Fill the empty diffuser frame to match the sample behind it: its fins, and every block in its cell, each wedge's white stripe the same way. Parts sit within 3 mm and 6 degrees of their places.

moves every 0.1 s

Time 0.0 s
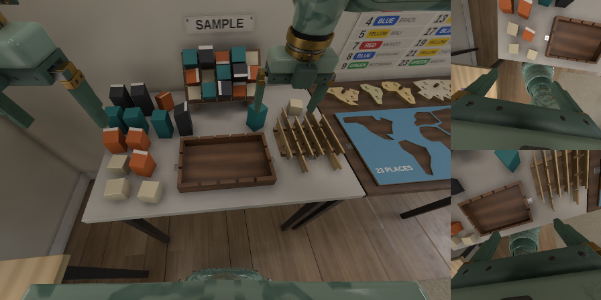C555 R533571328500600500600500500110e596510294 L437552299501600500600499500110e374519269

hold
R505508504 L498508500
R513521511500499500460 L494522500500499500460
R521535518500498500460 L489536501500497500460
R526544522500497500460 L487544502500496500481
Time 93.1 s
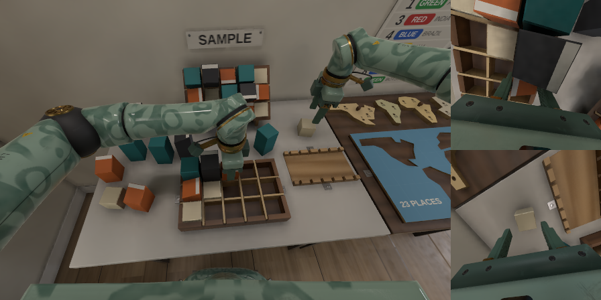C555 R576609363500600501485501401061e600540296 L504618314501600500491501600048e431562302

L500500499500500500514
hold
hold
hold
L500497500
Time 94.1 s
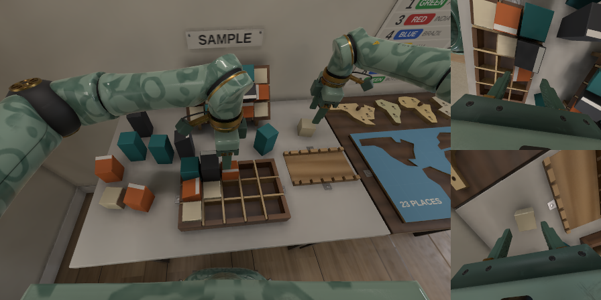C555 R576609363500600501484501401061e600540296 L499598315501600500492500600062e427551305

L460468514
L451484518500502500500e458489491
L447499519500503501500e456498486
L446510518
L446515518500502500500
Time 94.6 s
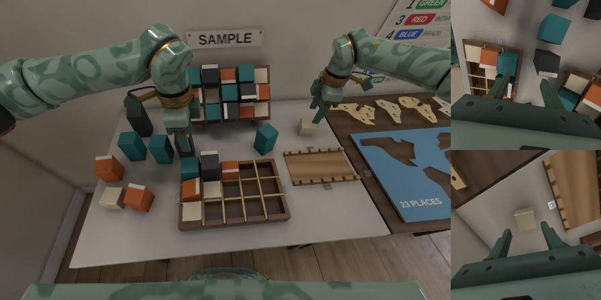C555 R576609363500600501484501401061e600540296 L472595325501600500496501600062e406545299

L447517518500503500500
L449517517
L456515515500502501500
L466511511
L481507506
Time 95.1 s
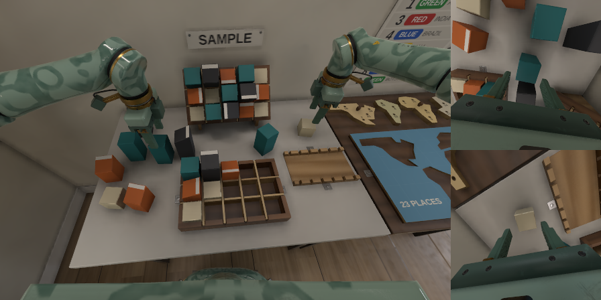C555 R576609363500600501485501401061e600540296 L450603333501600499500501600062e391547290

L494505502
hold
hold
hold
L500508500
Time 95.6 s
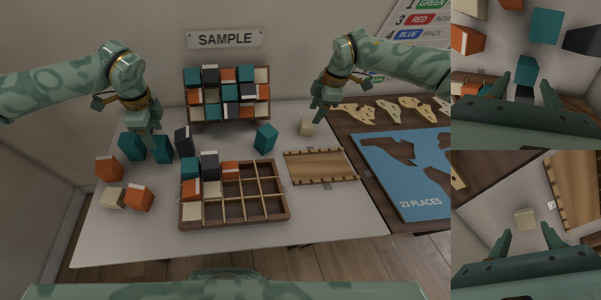C555 R576609363500600501484501401061e600540296 L449604333501600500500500600062e391547290

L501517500
L501518500
L500513499
L499506499
hold
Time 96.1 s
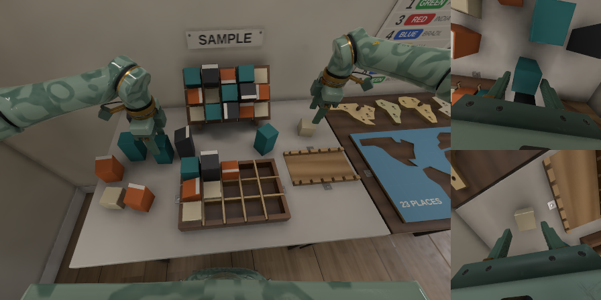C555 R576609363500600501485501401061e600540296 L450611334501600500500500600062e391551289

L500500500
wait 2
L500499499
L500499499500500500460
L500499499500500500460
L500499500500500500460
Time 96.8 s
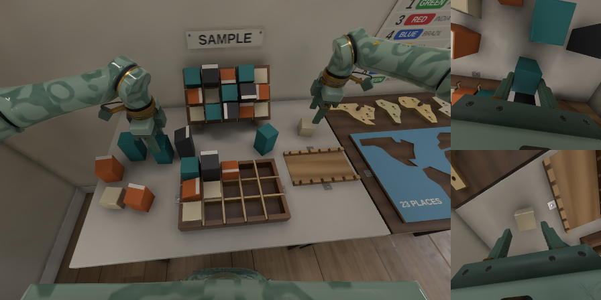C555 R576609363500600501484501401061e600540296 L450611333501600500500500600048e391551289

L500499500500500500490
L500491500500500500490
L500475499500500500490
L500458499
L500446499
